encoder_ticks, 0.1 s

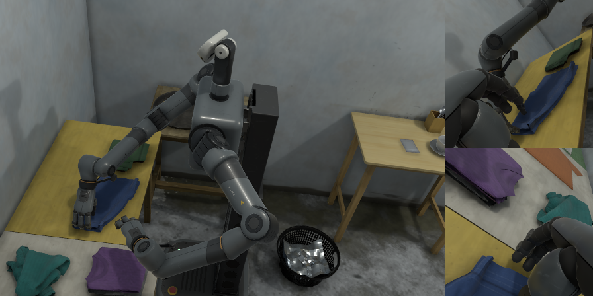R joints 46 3 -62 73 52 -58 -20, 480 200 45, 0 -6 -100, 8 99 -6, 45, tips 17 16 123, 26 78 125, 6 78 125, -15 78 121. L joints -63 63 16 116 -35 49 67, 284 335 153, 24 -34 -91, -52 74 -42, 80, tips 17 2 123, 28 -95 125, 6 -95 125, -17 -95 121. Torso joints 713. Base. Camera 63 1248 1384, -3 -76 -65, -99 -6 12
2566,2080,1344,2883,2638,1388,1821,45,17,16,123,26,78,125,6,78,125,-15,78,121,1329,2766,2233,3363,1645,2602,2809,80,17,2,123,28,-95,125,6,-95,125,-17,-95,121,713,0,0,2048

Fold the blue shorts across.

2562,2072,1339,2860,2639,1404,1810,45,17,16,124,26,77,125,6,77,125,-16,78,121,1329,2766,2233,3363,1645,2602,2809,80,17,1,123,28,-95,125,6,-95,125,-16,-95,121,713,0,0,2048
